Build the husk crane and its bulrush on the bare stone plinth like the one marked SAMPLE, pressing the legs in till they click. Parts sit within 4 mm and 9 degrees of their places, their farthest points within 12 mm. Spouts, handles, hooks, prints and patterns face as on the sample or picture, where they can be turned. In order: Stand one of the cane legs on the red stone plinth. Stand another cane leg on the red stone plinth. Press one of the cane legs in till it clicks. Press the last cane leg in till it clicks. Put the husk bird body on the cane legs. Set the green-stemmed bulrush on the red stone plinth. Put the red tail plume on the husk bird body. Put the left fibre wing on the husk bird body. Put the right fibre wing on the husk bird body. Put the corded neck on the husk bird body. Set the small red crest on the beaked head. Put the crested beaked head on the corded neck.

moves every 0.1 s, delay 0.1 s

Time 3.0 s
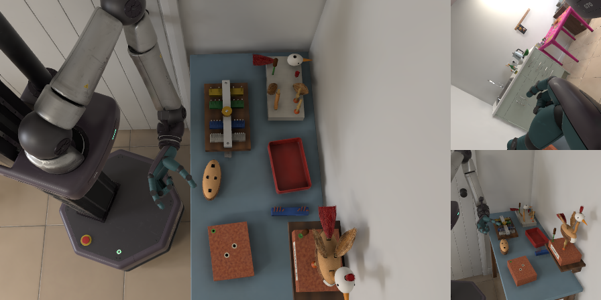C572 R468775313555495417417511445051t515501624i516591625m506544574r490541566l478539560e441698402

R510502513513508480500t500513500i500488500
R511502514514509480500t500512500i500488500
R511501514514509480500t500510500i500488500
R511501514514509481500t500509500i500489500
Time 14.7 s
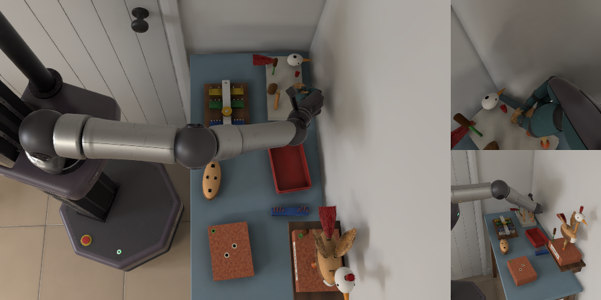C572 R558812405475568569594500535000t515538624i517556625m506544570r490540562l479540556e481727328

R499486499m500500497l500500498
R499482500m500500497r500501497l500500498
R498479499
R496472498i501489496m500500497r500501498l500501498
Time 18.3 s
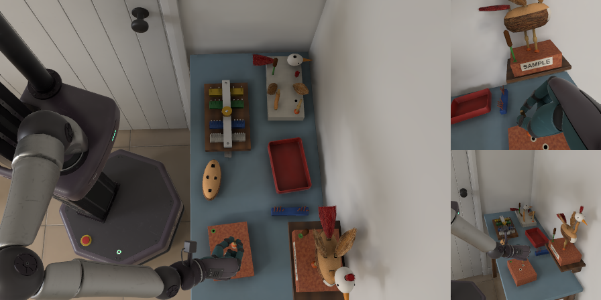C572 R505798283528568568593500462000t515538624i516556625m506545564r490542558l478541552e405701258

Rt501505498i501494498
Rt501505499i501495499m500500501r500499501
Rm500500502r500499502l501500501
R499501502l501500502
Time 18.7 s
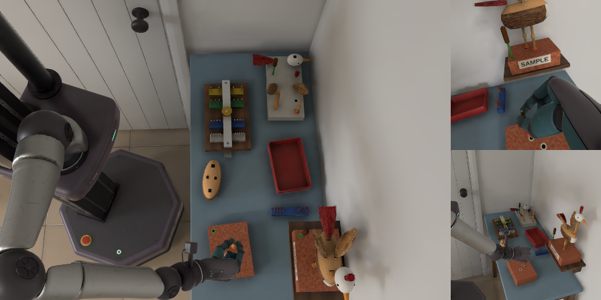C572 R505799283528568568592500462000t515538624i516556626m507545564r490542557l478541552e405701257

R499503503m500500502r500500502
R499506504
R500507503
R500508503
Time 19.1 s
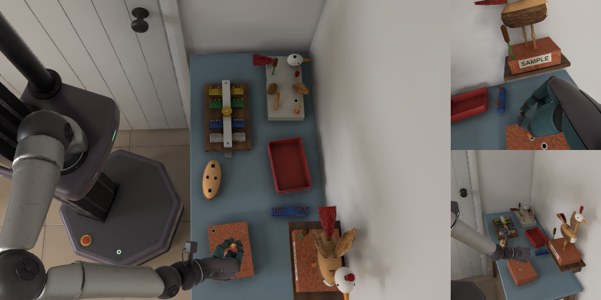C572 R505800284528568568592500462000t515538625i516556626m507545566r490542559l479541554e404703257

R500509502
R499511502
R499514501
R499514501
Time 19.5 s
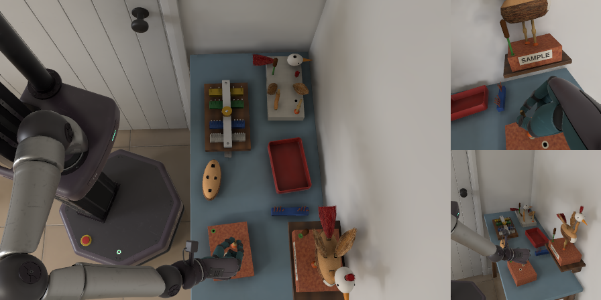C572 R505803284528568568592500462000t515538625i516556626m507545566r490542559l479541554e404707255

R499513501
R500509500
hold
hold
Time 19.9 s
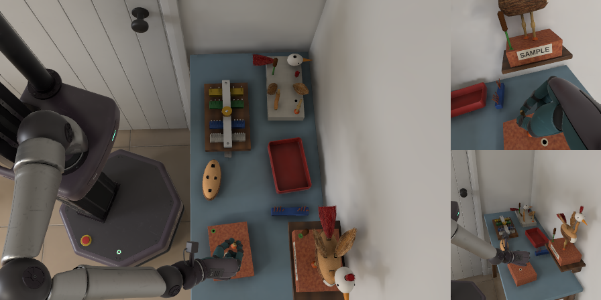C572 R505807284528568568592500462000t516538625i516556626m507545566r490542559l479541554e405710254

R499500501
Rt500506498i501494498
Rt500507498i501493497m500500499r500500499
Rt500506498i501494498l500500499
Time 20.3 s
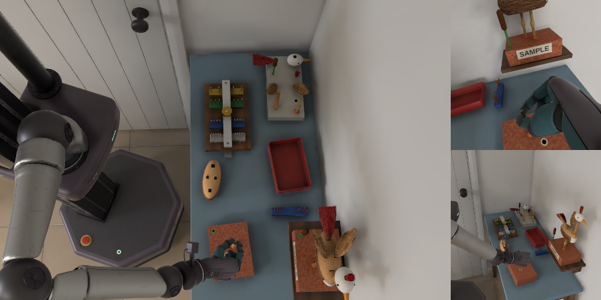C572 R505808284528568568592500462000t516538624i517556626m507545566r490542559l479541554e405710254

Rt500502500i500498500l500500499
R499498501t500499500i500501500m500500501r500500501l500500501
Rt500496500i500503500m500500501r500500501l500500501
R499496500t500495500i499505500
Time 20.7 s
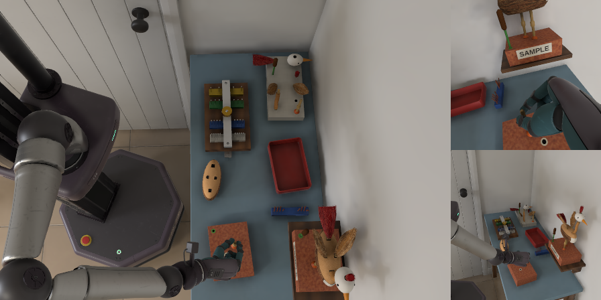C572 R505808284528568568592500462000t516537625i516557626m507545566r490542559l478541554e405710254

R497487495t500490500i499510500m500500502r500499503l500500502
R495475490i499508500m500501503r500499504
R497467492500499500500t499495500m500501503r500499504
R501465501500498500500m500500502r500499503l500500502
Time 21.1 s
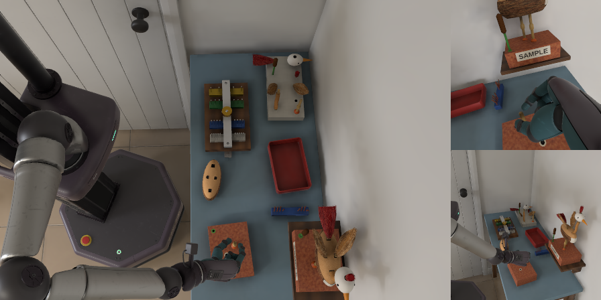C572 R504803282528568568592500462013t516528625i516566626m507545569r490541563l478541556e404704256

R512476522501496500500m500500502r500500502
R522488542502495499500r500500502
R529498557502493499500i500499500m499500502l501498503
R532502563502493499500e530517499
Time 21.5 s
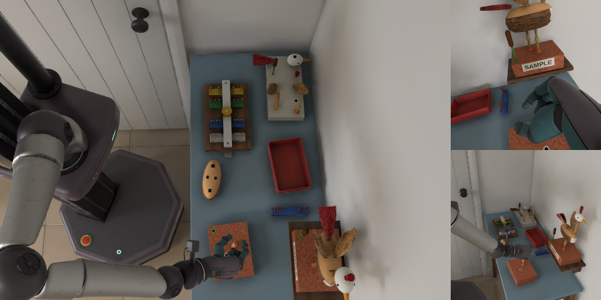C572 R508796289525567570594500465014t515527625i515567626m507545571r490541565l478541557e409701258

R532502564502493499500e534519500
R532502564502494500500m500499501e535522501
R532503564503494500500e536525502
R532503564503494500500m500499501
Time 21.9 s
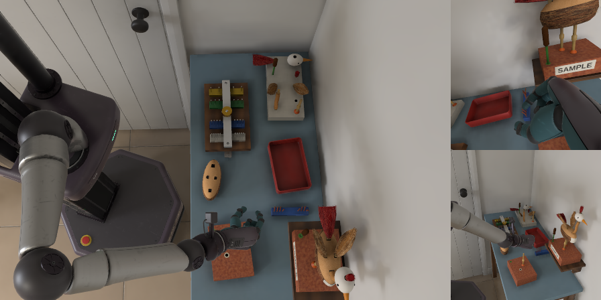C572 R519797309520565573596501473013t515527625i516566626m506544572r490541566l479539560e420707259

R532503564502493499500m500500501
R532503564502493499500m500500502
R533502564502493499500m500500501
R533502564502494499500
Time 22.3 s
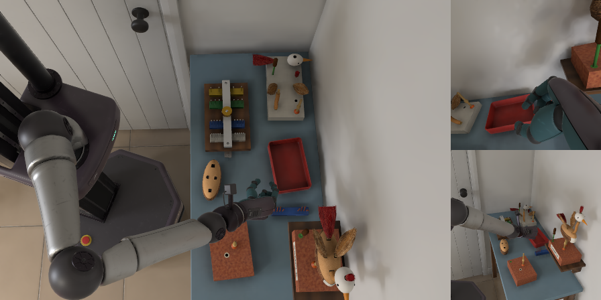C572 R529798330515563576598501480013t515527625i516566626m506544574r490541566l479539560e433716262

R532503564502494499500
R532503564502494499500
R532503563503494499500
R533502564503494499500
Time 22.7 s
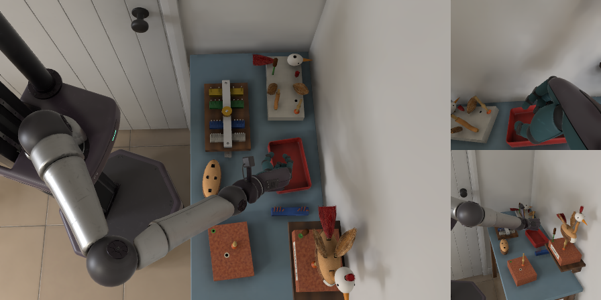C572 R539799350509561578599501488013t515527625i516566626m506544574r490541566l479539560e448722270

R532503564503494500500
R532503564502494500500e549500553
R531503563502494499500e547499558
R530505561502494499500e542502559
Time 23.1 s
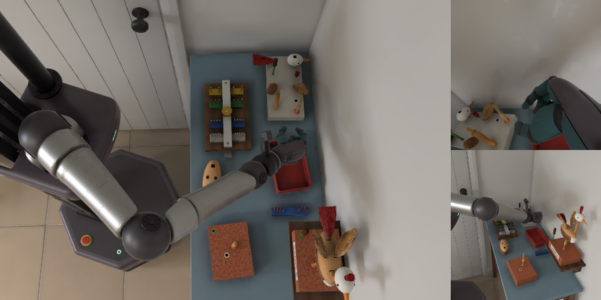C572 R550800371504559581600501495013t515527625i516566626m506544574r490541566l479539560e464723286

R524512554502495499500e534511552
R517518545e525521540
R509516530e516520526
R503510515e507513512
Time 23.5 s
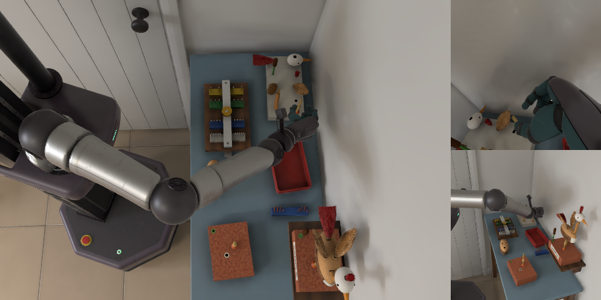C572 R557805388499557582600500500013t515527625i516566626m506544574r490541566l479539560e473728300

Re503505505
Re501503501
hold
hold
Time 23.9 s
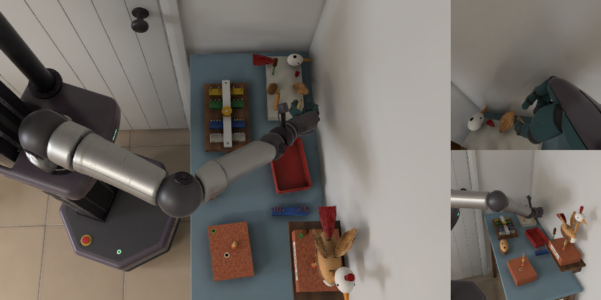C572 R558806391500557582600500500013t515527625i516566626m506544574r490541566l479539560e473729301

hold
R499507504500499500500
R499514508499499500500
R498518511
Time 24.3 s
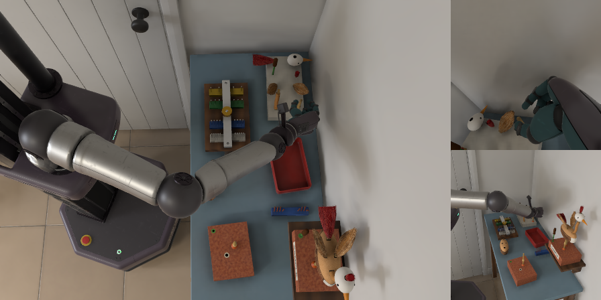C572 R558807391499557582600500500013t515527625i516566626m506544574r490541566l479539560e474730302

R498516510
R498510506
hold
R499501501
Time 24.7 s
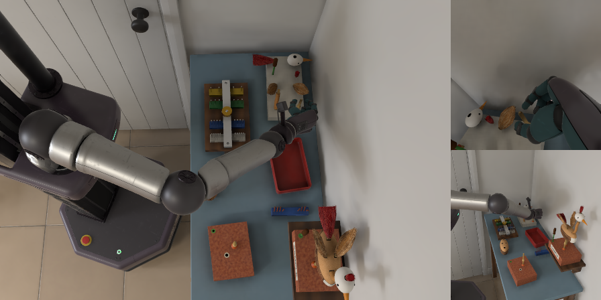C572 R558812394499558582600501501013t515527625i516566626m506544574r490541566l479539560e475735304

hold
hold
hold
Rt500506500i500494500
R498500499
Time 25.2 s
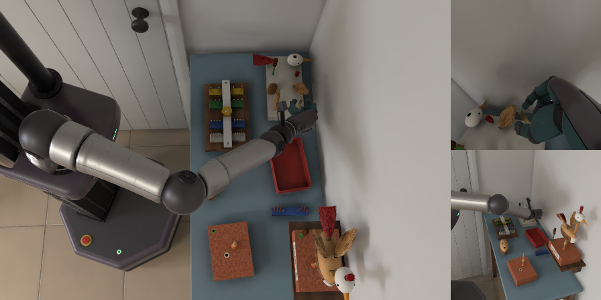C572 R558813395499558582600500501011t515528625i516565626m506544574r490541566l479539560e475735304

Rt500506500i500493500
Rt500506500i501493500
Rt500505500i501493500
R499499500t500506499i501493499
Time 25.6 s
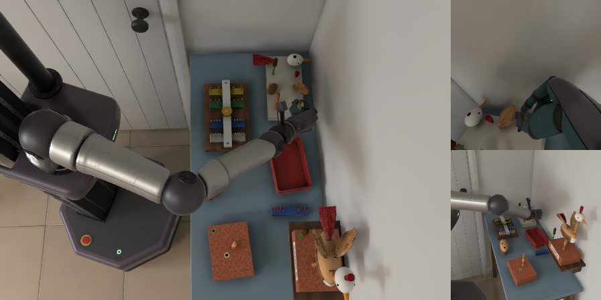C572 R558813394499558582600500501000t515536625i516557626m506544574r490541566l479539560e475735304

Rt500502499
Rt501507497i501493497m500500499r500500499l500500499
Rt501511496i502490496m500500497r500500497l500500497
Rt501514496i502489496l501500497
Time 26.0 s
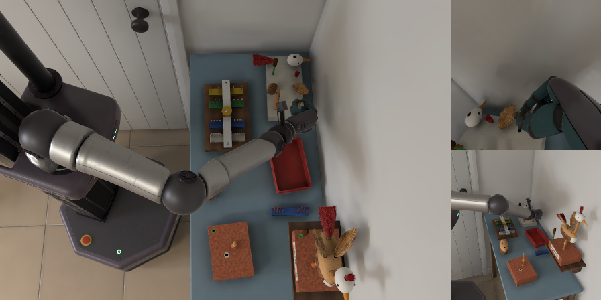C572 R558813395499558582600500501000t515536624i517555626m506544573r490541565l479539559e475735304

Rt501512496m500500497r500500497
Ri501488496m500500497r500500497l501501497
R498496499i501487495m500500497
R498494499m500500497r500500497l500500498
